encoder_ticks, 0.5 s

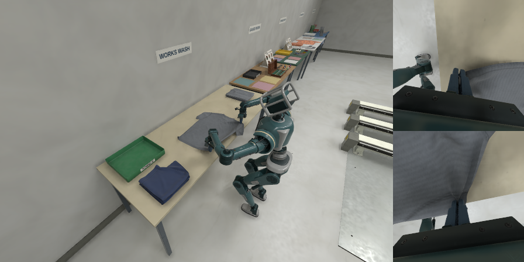R joints 90 58 -94 118 -91 87 -121, 395 -234 66, -2 0 -100, 0 -100 0, 4. L joints 102 70 -107 115 -92 81 -57, 416 325 77, 7 1 -100, 98 -19 7, 4. Torso joints 321. Base. Camera -132 1189 1110, 49 -61 -62, -79 -62 -2
3067,2709,982,3386,1012,3040,675,4,3212,2845,835,3352,1003,2973,1403,4,321,0,0,2048

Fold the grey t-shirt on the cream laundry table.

3069,2631,993,3227,1066,3083,595,3,3196,2737,844,3157,1112,3053,1369,6,321,0,0,2048
